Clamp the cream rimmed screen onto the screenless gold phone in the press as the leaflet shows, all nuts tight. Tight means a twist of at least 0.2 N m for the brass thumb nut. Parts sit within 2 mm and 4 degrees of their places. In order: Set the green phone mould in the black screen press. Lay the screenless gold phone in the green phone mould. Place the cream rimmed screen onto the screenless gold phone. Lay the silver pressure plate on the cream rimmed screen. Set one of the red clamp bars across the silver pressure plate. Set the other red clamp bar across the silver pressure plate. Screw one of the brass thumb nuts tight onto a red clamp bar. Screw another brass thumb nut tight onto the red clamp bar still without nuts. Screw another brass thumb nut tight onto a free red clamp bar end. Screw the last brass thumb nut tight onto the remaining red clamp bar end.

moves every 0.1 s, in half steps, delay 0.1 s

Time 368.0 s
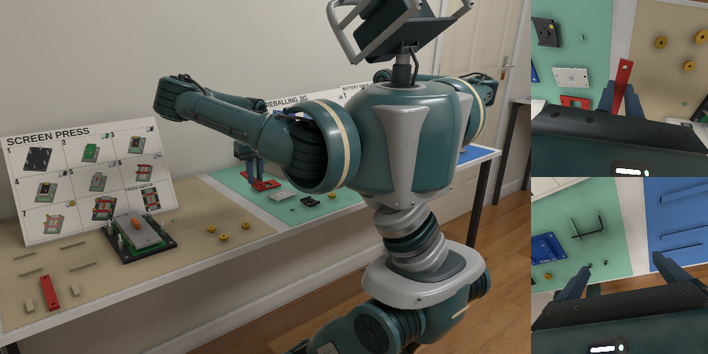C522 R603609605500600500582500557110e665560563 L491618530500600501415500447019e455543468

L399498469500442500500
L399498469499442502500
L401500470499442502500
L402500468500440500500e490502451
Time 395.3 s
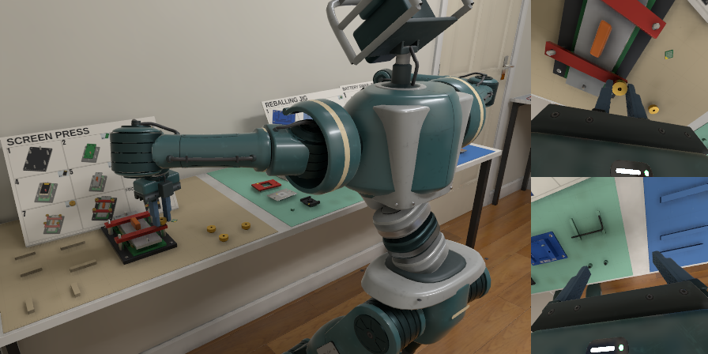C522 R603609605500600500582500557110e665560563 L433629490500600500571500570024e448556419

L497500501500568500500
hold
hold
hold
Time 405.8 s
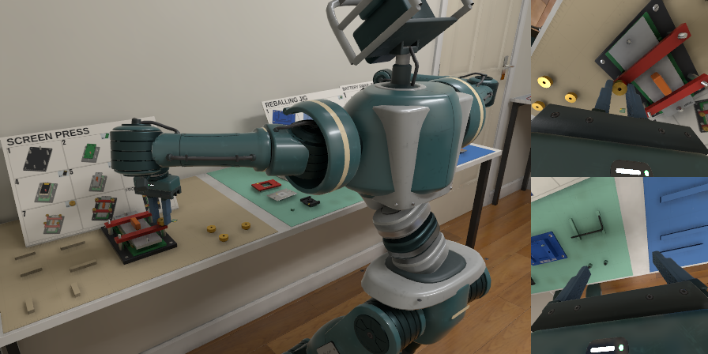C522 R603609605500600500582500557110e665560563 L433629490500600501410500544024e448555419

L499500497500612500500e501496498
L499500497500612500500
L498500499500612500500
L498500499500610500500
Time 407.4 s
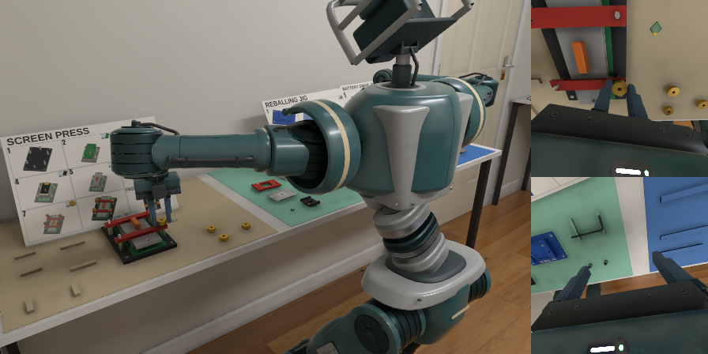C522 R603609605500600500582500557110e665560563 L433629490500600500593500536030e448556419

hold
L500500500500474500500
L500500500500426500500
L500500500500392500500e501494498
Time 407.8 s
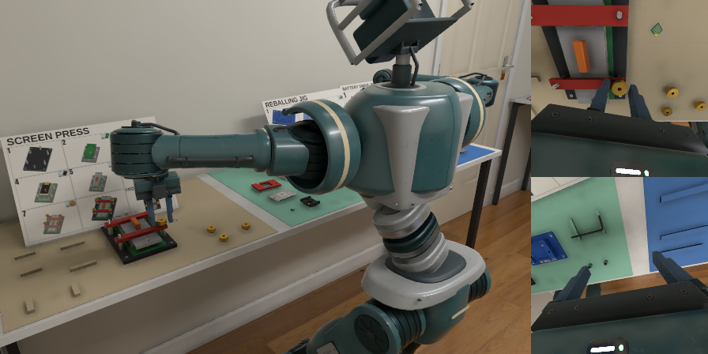C522 R603609605500600500582500557110e665560563 L433629490500600500590500543033e448556419

L500500500500384500500
L500498500500382500500
L500500500500384500500
L500500500500384500500e500498500
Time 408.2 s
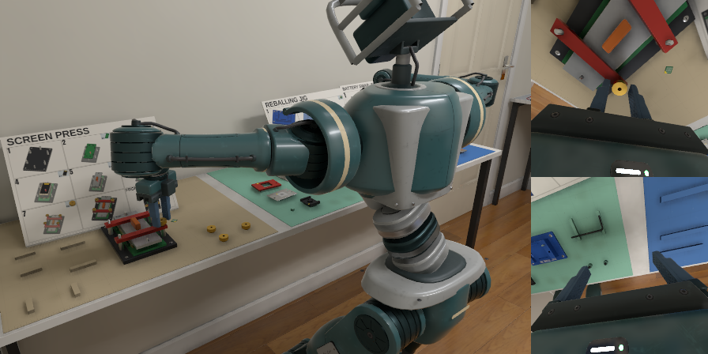C522 R603609605500600500582500557110e665560563 L433629490500600501527499596033e448556419

L500500500500382500500
L500500500500382500500
L500502500500382500500e501498498
L500500500500384500500
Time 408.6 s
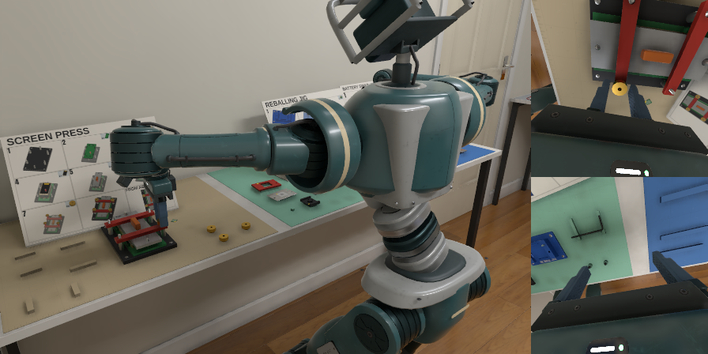C522 R603609605500600500582500557110e665560563 L433629490500600501441499581033e448556419

L500498500500382500500
L500500500500382500500e501494498
L500502500500384500500
L500500500500384500500
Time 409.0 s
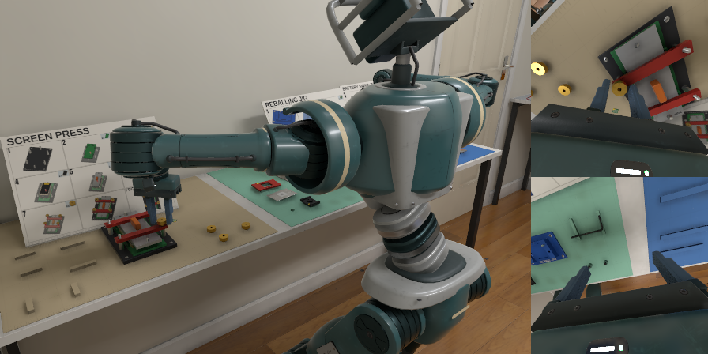C522 R603609605500600500582500557110e665560563 L433629490500600501400500504033e448555419

L500500500500382500500
L500500500500382500500e501494498
L500500500500382500500
L500498500500384500500
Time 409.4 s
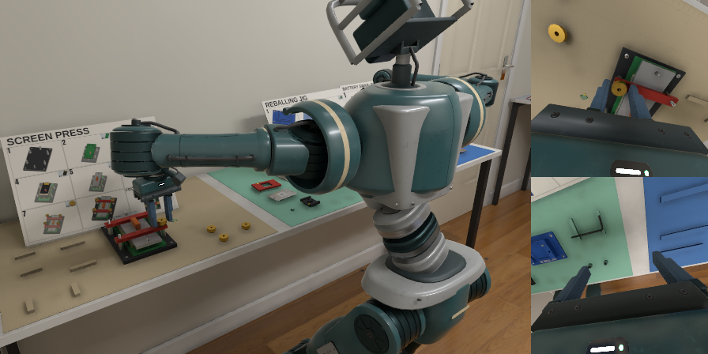C522 R603609605500600500582500557110e665560563 L433629490500600501434500425033e448555419

L500500500500384500500
L500500500500396500500
L500500500500420500500e500492504
L500500500500450500487
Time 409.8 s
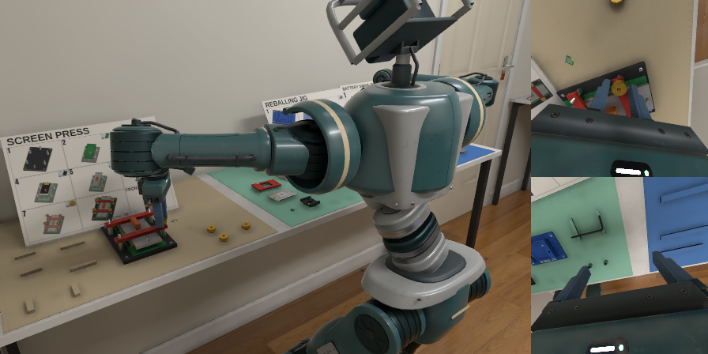C522 R603609605500600500582500557110e665560563 L433629490500600501513501401033e448556419

L500500500500480500500
hold
hold
hold
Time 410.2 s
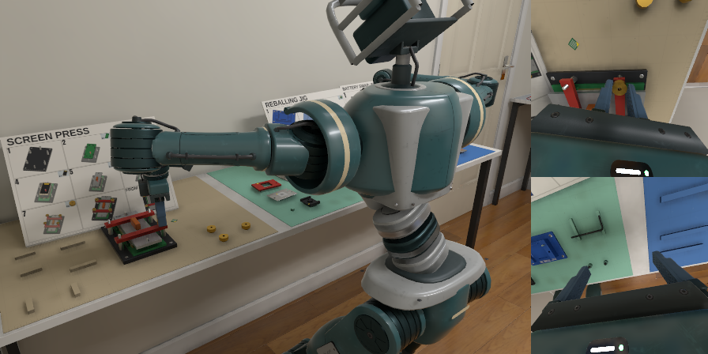C522 R603609605500600500582500557110e665560563 L433629490500600501535501406024e448554419

L501500498498500499494
L501500498498524499500
L500500500500570500500
L501500498500602500500
L501500498500612500500
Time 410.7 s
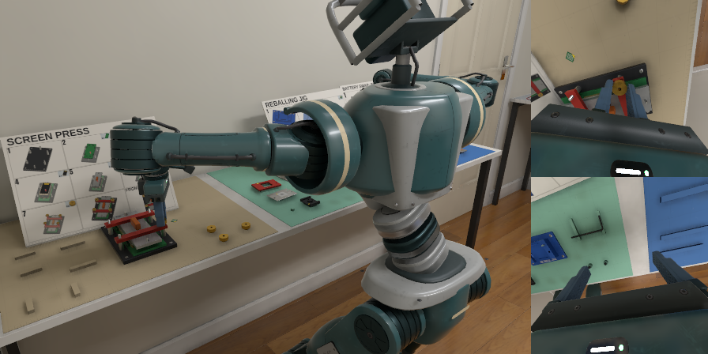C522 R603609605500600500582500557110e665560563 L433629490500600501501501400024e448555419

L501500498499612502500
L501500498499610502500e500498500
L501500498498612499500
L501500498498612499500
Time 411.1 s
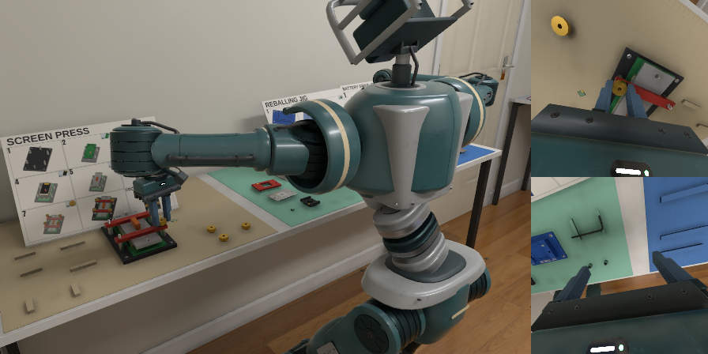C522 R603609605500600500582500557110e665560563 L433629490500600501425500433024e448555419

L501500498500612500500e501498498
L501500498500612500500
L501500498500612500500
L501500498499612502500
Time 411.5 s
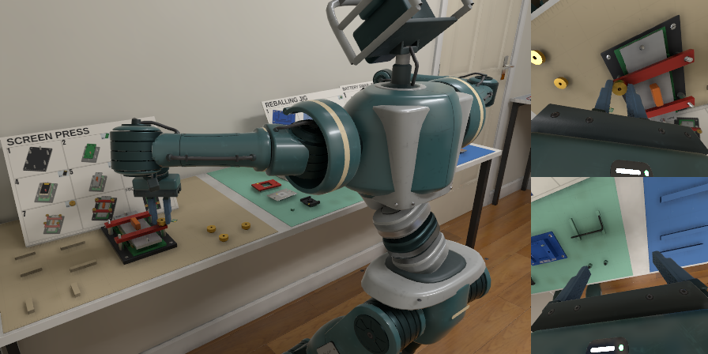C522 R603609605500600500582500557110e665560563 L433629490500600501401500513024e448555419

L501500498499612502500e500496500
L501500498500612500500
L501500498500612500500
L501500498500610500500
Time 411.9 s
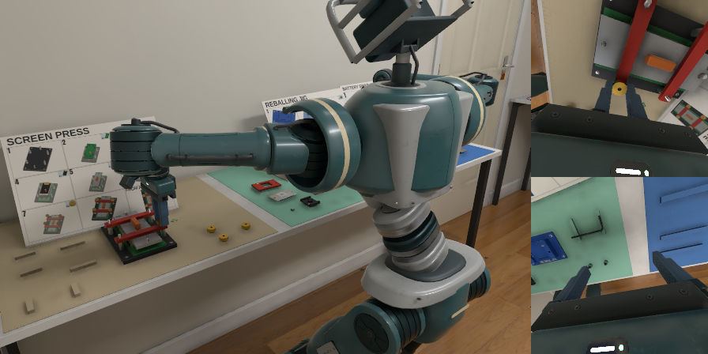C522 R603609605500600500582500557110e665559563 L433629490500600501445499584024e448555419

L501500498500612500500
L501500498500612500500e500496504
L501500498500612500500
L500500500500612500500
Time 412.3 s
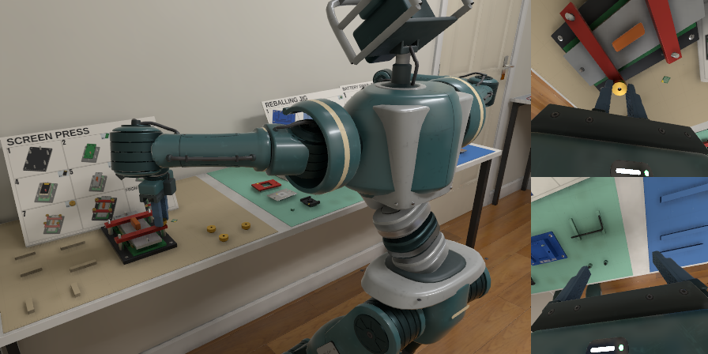C522 R604609605500600500582500557110e665560563 L433629490500600501527499596024e448556419

L500500500499612502500
L500500500499612502500
L501500498500586500500e501494498
L501500498500540500500
